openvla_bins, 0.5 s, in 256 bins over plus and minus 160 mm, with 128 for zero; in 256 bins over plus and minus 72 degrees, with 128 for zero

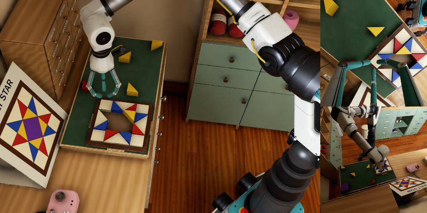R -200 -49 1372, -6 61 79, 14 79 -60, 22, tips 0 -18 199, 15 9 200, -15 9 199. Base. Camera 1165, 6 -61 -79

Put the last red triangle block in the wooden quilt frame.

78 91 149 123 171 184 48 128 126 128 130 129 128 126 129 128 128 128 128
